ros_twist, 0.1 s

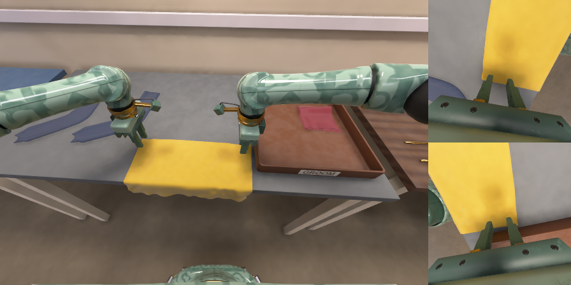R 498 -96 57, 0 0 -100, 100 -7 0, 30. L 524 245 57, 0 0 -100, -100 7 0, 30. Base. Head 0 52. Camera 174 0 486, 62 0 -79, 0 -100 0

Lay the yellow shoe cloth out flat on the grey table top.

right_twist: {linear: {x: -0.005, y: 0.018, z: -0.117}, angular: {x: 0.00, y: 0.00, z: 0.00}}
right_gripper: {position: 0.030}
left_twist: {linear: {x: -0.008, y: -0.024, z: -0.117}, angular: {x: 0.00, y: 0.00, z: 0.00}}
left_gripper: {position: 0.030}
cmd_vel: {linear: {x: 0.000, y: 0.000}, angular: {z: 0.00}}
head: {pan: 0.00, tilt: 0.00}
